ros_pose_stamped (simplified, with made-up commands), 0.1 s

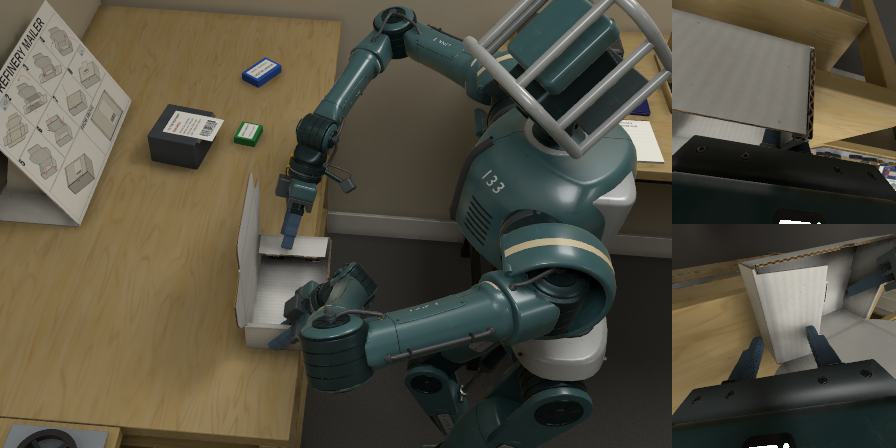R 448 -98 938, 22 44 -87, -13 90 43, 60. L 443 109 886, 62 1 -79, -2 100 -1, 9. Base. Camera 319 939 2050, 2 -70 -72, -100 -7 3
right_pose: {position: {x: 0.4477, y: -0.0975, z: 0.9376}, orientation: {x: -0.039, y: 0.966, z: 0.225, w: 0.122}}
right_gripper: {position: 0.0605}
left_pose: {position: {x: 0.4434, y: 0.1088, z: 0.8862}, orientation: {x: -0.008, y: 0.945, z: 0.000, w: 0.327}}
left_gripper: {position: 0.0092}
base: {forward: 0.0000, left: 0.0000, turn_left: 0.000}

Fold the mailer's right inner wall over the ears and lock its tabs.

right_pose: {position: {x: 0.4512, y: -0.0975, z: 0.9258}, orientation: {x: -0.037, y: 0.970, z: 0.206, w: 0.123}}
right_gripper: {position: 0.0505}
left_pose: {position: {x: 0.4382, y: 0.1107, z: 0.8743}, orientation: {x: -0.001, y: 0.947, z: -0.007, w: 0.320}}
left_gripper: {position: 0.0058}
base: {forward: 0.0000, left: -0.0001, turn_left: 0.000}
